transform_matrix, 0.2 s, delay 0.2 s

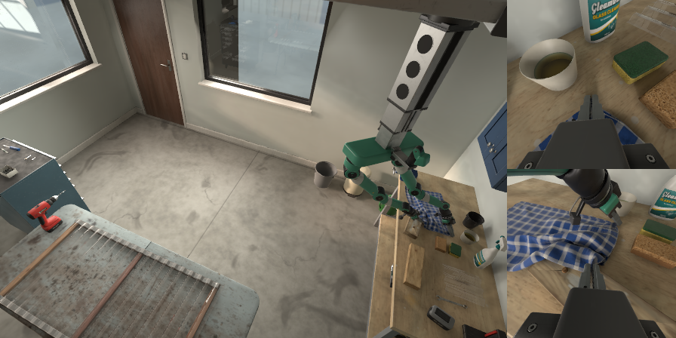R 293 377 934, 28 73 -63, 93 -37 -2, 4. L 456 548 895, 68 15 -72, 21 -98 0, 2. Base. Camera 945 -1251 2569, -67 25 -70, 32 95 3
right matrix: 0.248 0.929 0.276 0.293 0.574 -0.370 0.730 0.377 0.780 -0.023 -0.625 0.934; gripper: 0.004
left matrix: 0.701 0.213 0.681 0.456 0.152 -0.977 0.149 0.548 0.697 -0.001 -0.717 0.895; gripper: 0.002
base: 0.000 0.000 0.000

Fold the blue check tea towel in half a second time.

right matrix: 0.229 0.934 0.276 0.290 0.611 -0.358 0.706 0.377 0.758 0.007 -0.652 0.939; gripper: 0.000
left matrix: 0.690 0.234 0.685 0.454 0.179 -0.972 0.152 0.549 0.701 0.018 -0.713 0.900; gripper: 0.000
